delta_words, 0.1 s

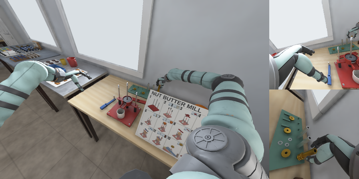R 243 468 632, 0 100 0, -36 0 93, 30, tips 13 18 104, 20 61 105, 6 60 105. L -257 305 413, 49 86 12, -5 17 -98, 81, tips 13 9 103, 20 -87 105, 5 -88 106. Base. Head -34 34. Camera 1413, 3 63 78, 100 -5 0

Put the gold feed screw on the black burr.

R down 6 tipaway 0 open 1t500500500i500500500m500500500 L right 0t500501500i500498500m500499500 B500500500
